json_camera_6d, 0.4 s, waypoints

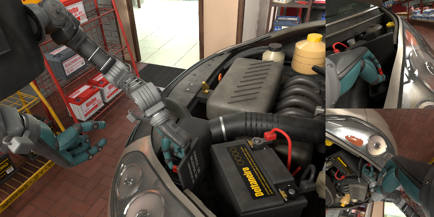R -131 55 547, 74 -32 60, -9 83 55, 17, tips 15 25 124, 16 69 125, 7 43 74, -10 40 66. L 40 171 775, 3 96 29, -86 -13 49, 11, tips 17 -32 124, 16 -70 125, 6 -45 63, -10 -43 56. Camera 1367, -10 -81 -58
{"right": {"position": [-0.131, 0.055, 0.547], "rotation": [0.672, 0.459, -0.581, -0.089, 0.829, 0.552], "gripper": 0.017, "thumb": [0.015, 0.025, 0.124], "index": [0.016, 0.069, 0.125], "middle": [0.007, 0.043, 0.074], "ring": [-0.010, 0.040, 0.066]}, "left": {"position": [0.040, 0.171, 0.775], "rotation": [-0.504, 0.268, -0.821, -0.864, -0.125, 0.489], "gripper": 0.011, "thumb": [0.017, -0.032, 0.124], "index": [0.016, -0.070, 0.125], "middle": [0.006, -0.045, 0.063], "ring": [-0.010, -0.043, 0.056]}}

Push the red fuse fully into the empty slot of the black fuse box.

{"right": {"position": [-0.131, 0.055, 0.547], "rotation": [0.672, 0.459, -0.581, -0.089, 0.829, 0.552], "gripper": 0.017, "thumb": [0.015, 0.025, 0.124], "index": [0.016, 0.070, 0.125], "middle": [0.006, 0.043, 0.074], "ring": [-0.010, 0.040, 0.066]}, "left": {"position": [0.042, 0.174, 0.777], "rotation": [-0.502, 0.266, -0.823, -0.864, -0.122, 0.488], "gripper": 0.000, "thumb": [0.018, -0.049, 0.118], "index": [0.018, -0.053, 0.121], "middle": [0.006, -0.045, 0.063], "ring": [-0.010, -0.043, 0.056]}}
